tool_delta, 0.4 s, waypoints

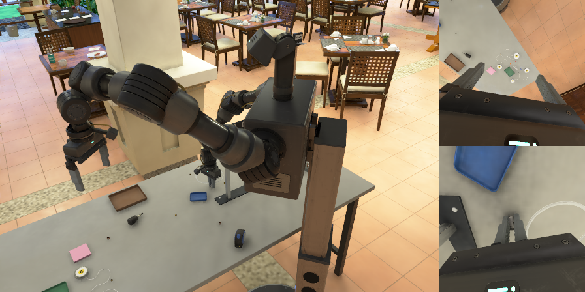R -90 1179 1497, 2 100 2, -73 0 68, 11. L -380 563 783, 0 100 0, -32 0 -95, 110. Base. Camera 1194, -2 53 85, 100 4 0

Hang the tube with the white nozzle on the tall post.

R501509474500500500489 L500500500 B500500500
